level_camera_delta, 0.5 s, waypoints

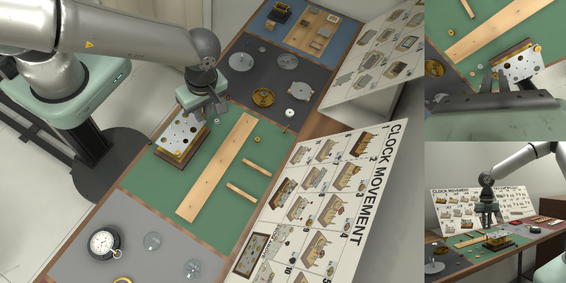R -17 632 399, 0 100 0, -84 0 -54, 13. Base. Camera 1586, 1 89 46, 100 -1 0

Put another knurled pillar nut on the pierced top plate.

R499513500500499500487 B500500500
